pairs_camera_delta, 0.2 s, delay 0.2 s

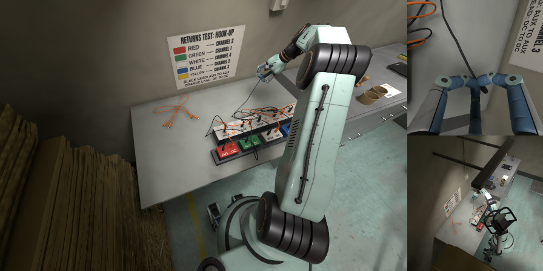R 325 -322 770, -33 27 91, -4 -96 27, 0, tips 0 -1 132, 9 6 132, -8 5 131. Base. Camera 1503, 0 -53 -85

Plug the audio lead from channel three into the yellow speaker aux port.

position x=+60 y=-21 z=-28 rotation rx=+1.8 ry=+1.2 rz=+16.7 grip=+7 thumb thumb_x=+0 thumb_y=+14 thumb_z=-12 index index_x=-18 index_y=-11 index_z=-16 middle middle_x=+17 middle_y=-11 middle_z=-16 | base forward=+0 left=+0 turn_left=+0.0
